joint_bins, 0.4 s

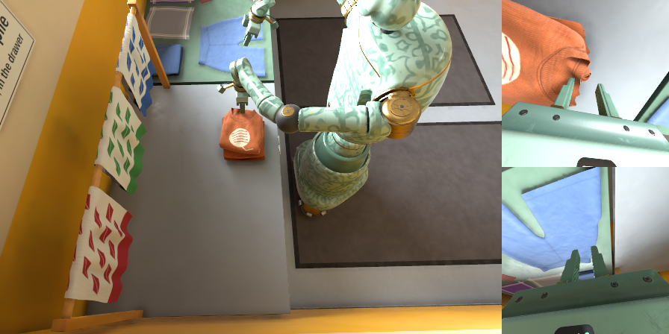R joints 121 72 -124 119 -128 75 -144, 476 -360 963, 34 -3 -94, 10 100 0, 22. L joints 84 -7 -90 58 107 -103 96, 514 -69 877, 2 4 -100, -4 -100 -4, 40. Torso joints 313. Base. Camera 524 683 1896, -2 -41 -91, -100 7 -1

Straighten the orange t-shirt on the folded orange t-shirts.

128 128 128 128 128 128 128 51 139 136 130 155 129 126 147 93 128 128 128 128
